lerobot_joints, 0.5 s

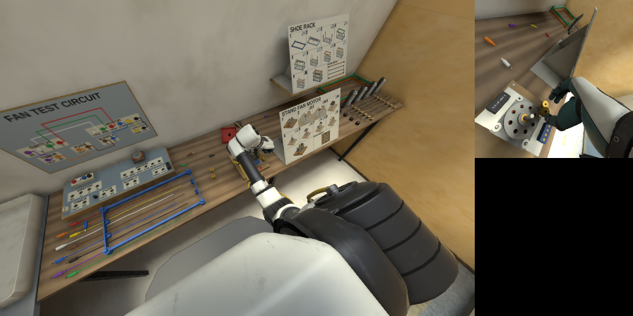R joints 11 7 91 -30 -97 79, 421 -379 909, 0 1 -100, 8 -100 -1, 30, tips 15 24 124, 24 69 125, 6 69 125, -10 40 66, -21 39 60. Torso joints 459. Base. Head -29 55. Camera 54 -37 1553, 50 -28 -82, -49 -87 0
{"j1.pos": 11.2, "j2.pos": 7.3, "j3.pos": 90.6, "j4.pos": -29.6, "j5.pos": -96.9, "j6.pos": 79.2, "grip.pos": 31, "thumb_x.pos": 14.7, "thumb_y.pos": 24.1, "thumb_z.pos": 124.4, "index_x.pos": 23.6, "index_y.pos": 69.2, "index_z.pos": 125.3, "middle_x.pos": 6.4, "middle_y.pos": 69.4, "middle_z.pos": 125.1, "ring_x.pos": -9.7, "ring_y.pos": 40.0, "ring_z.pos": 66.1, "little_x.pos": -21.4, "little_y.pos": 39.2, "little_z.pos": 59.6, "t1.pos": 458.6, "forward.pos": 0.0, "left.pos": 0.0, "turn_left.pos": 0.0, "pan.pos": -29.1, "tilt.pos": 54.9}

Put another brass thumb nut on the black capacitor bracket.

{"j1.pos": -1.0, "j2.pos": 18.4, "j3.pos": 103.5, "j4.pos": -9.4, "j5.pos": -77.9, "j6.pos": 50.3, "grip.pos": 32, "thumb_x.pos": 15.1, "thumb_y.pos": 24.9, "thumb_z.pos": 124.2, "index_x.pos": 23.6, "index_y.pos": 69.3, "index_z.pos": 125.3, "middle_x.pos": 6.4, "middle_y.pos": 69.4, "middle_z.pos": 125.1, "ring_x.pos": -10.4, "ring_y.pos": 40.0, "ring_z.pos": 66.4, "little_x.pos": -21.4, "little_y.pos": 39.3, "little_z.pos": 59.8, "t1.pos": 458.6, "forward.pos": 0.0, "left.pos": 0.0, "turn_left.pos": 0.0, "pan.pos": -29.1, "tilt.pos": 54.9}
